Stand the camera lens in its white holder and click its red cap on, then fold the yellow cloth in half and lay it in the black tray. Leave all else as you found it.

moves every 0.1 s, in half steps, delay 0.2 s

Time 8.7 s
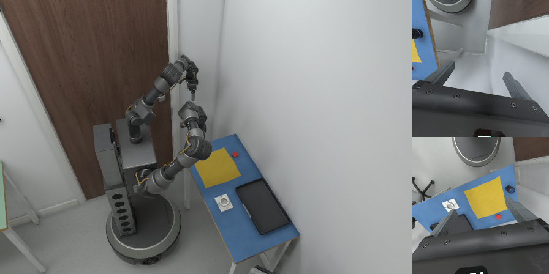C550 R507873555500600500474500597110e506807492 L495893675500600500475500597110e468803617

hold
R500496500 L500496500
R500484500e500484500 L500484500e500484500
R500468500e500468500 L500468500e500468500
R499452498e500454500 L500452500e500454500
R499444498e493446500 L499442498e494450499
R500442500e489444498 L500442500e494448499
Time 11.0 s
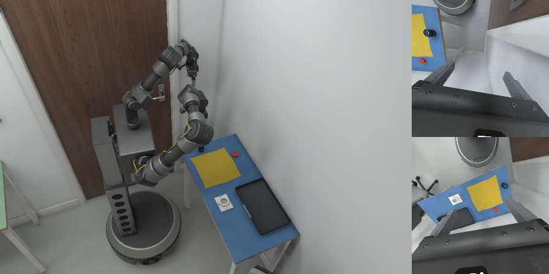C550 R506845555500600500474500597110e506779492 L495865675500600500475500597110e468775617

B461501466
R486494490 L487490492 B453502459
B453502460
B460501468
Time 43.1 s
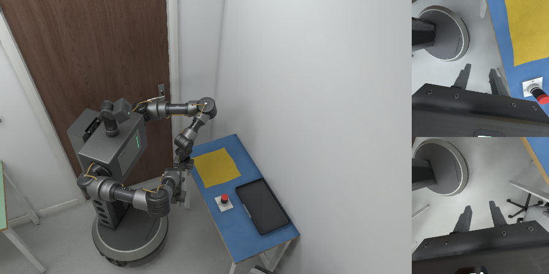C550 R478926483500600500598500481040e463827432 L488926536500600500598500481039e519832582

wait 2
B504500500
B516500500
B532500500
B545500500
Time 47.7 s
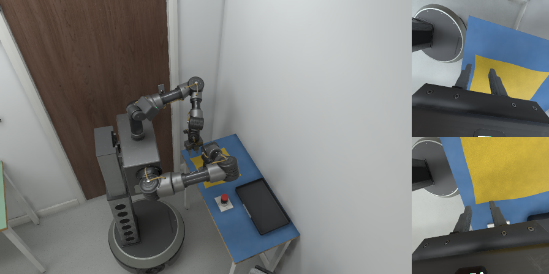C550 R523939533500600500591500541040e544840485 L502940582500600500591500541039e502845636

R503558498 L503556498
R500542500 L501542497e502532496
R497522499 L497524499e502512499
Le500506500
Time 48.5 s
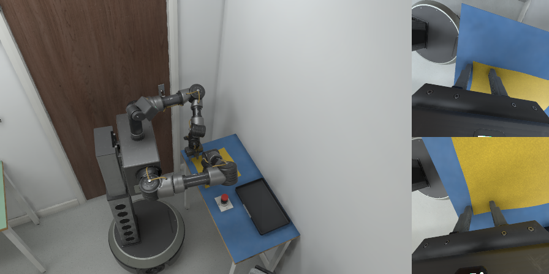C550 R524952533501600500592499540041e544849486 L502952582501600500591499541039e503855635

R497506499499500503490 L497506499499500503490
R496506498499500503490 L494506499499500503490
R493506497499498503490 L493506497499502503490
R492506496499498503490 L493506497499502503490
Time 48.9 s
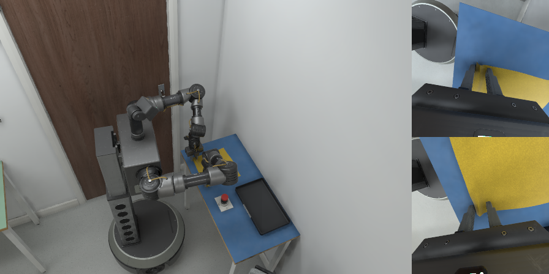C550 R525952533502600501592498540023e544849486 L503952582501600500591499541022e503855635

R492506496498500504491 L493506497499500503492
R493506497498500504493 L493506497499500503493
R493506497499500503495
L494506499
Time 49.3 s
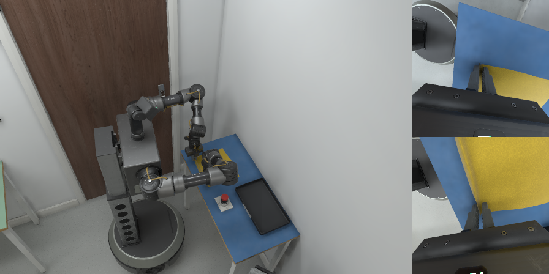C550 R525952533501600500592499540008e544849486 L503952582502600501591498541006e503855635

hold
hold
hold
hold
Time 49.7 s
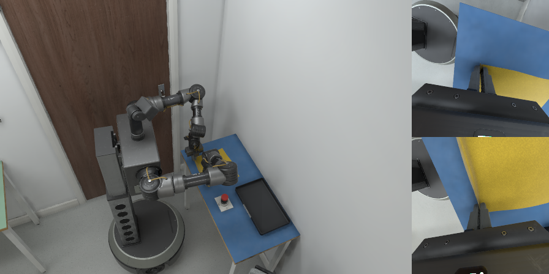C550 R524952533501600501592499540002e544849486 L503952582501600501591499540006e503855635

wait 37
R503486501 L499484503
R512462504 L509462506
R533434513e496440498 L532436515498500501495
R552426523 L552428523
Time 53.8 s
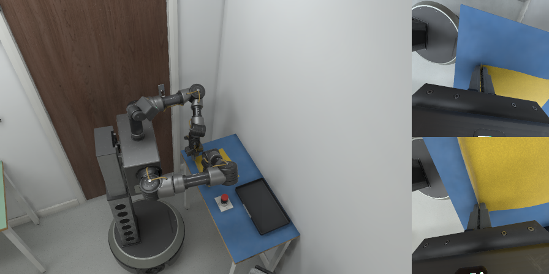C550 R526948534500600501591499540002e544847486 L504948583501600500591499540004e503852636

R574440534 L574440534e484442523
R592466541 L592464541e489462512
R598494544 L598494544e495486506
R597514542 L597514542
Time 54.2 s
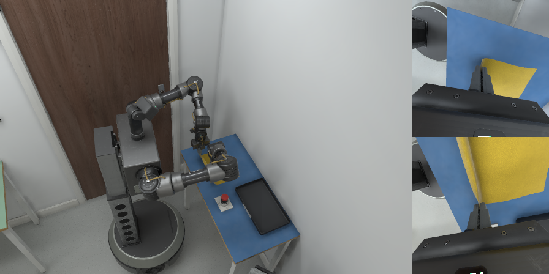C550 R538938539500600500591499540002e543837487 L516938588500600500592500540002e500842640

R579522533 L578522536
R556520525 L556520525
R528514512 L528514512
hold
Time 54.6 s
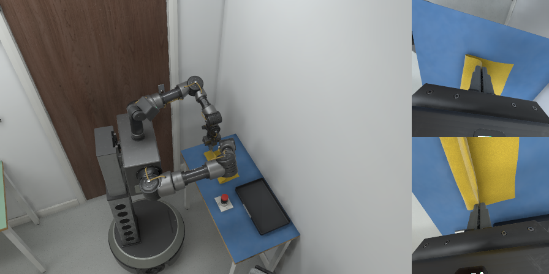C550 R554941546500600500591500540002e541841494 L532941595499600500592501540002e501844639

hold
R500500500
L500500500
hold
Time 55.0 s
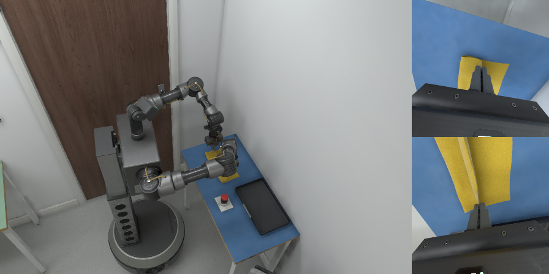C550 R555942547500600501591500540002e541841494 L534942596500600500592500540002e501844639

R503502501 L503502501
R515510504 L515510504
R530520511 L531520510
R547530519 L549530518
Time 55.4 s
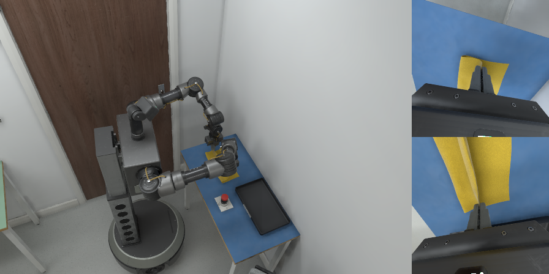C550 R557942547500600501591499540002e541842495 L535942596500600500592500540002e501845638

R555534520 L555534520
R552530520 L551530518
R539522514499500498540 L538522513501500497540
R520512508499500498540 L520510508501498497540
